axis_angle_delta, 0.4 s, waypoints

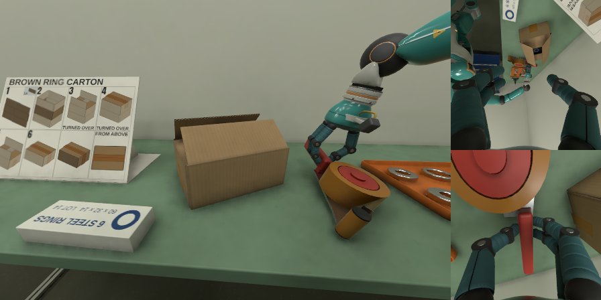R 526 -322 62, 15 17 -97, 23 95 20, 15, tips 0 -17 145, 12 16 146, -12 16 146. L 446 243 399, 10 -66 -74, 99 1 13, 70, tips 0 44 145, 12 -43 146, -12 -43 147. Base. Head -8 22. Camera 200 -13 232, 92 -13 -37, -14 -99 0

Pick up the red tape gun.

right position: 4.8 -1.5 3.2; rotation: 0.65 -0.76 -0.06 17.5; gripper: 0.0; thumb: 0.0 3.1 -1.8; index: 0.0 -2.7 -1.3; middle: 0.0 -2.7 -1.3
left position: 0.0 0.0 0.0; gripper: 7.1; thumb: 0.0 0.0 0.0; index: 0.0 0.0 0.0; middle: 0.0 0.0 0.0
base: 0.0 0.0 0.0
